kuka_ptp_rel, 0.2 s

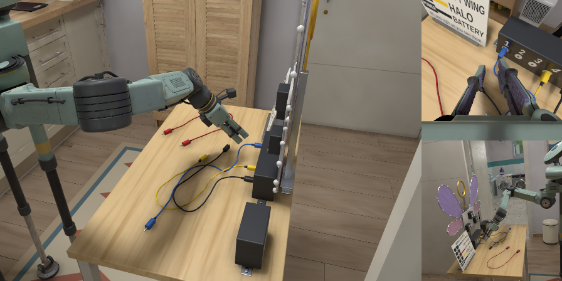R joints 11 107 -102 115 -120 55 76, 658 424 83, 47 45 -76, 69 -72 1, 26. Torso joints 617. Base. Camera 1003 -451 675, -37 74 -55, 89 45 1

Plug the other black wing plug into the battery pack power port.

PTP_REL {A1 3.86, A2 0.95, A3 -0.23, A4 0.58, A5 6.57, A6 -9.03, A7 -15.12}
SET_torso({t1 -1.9})
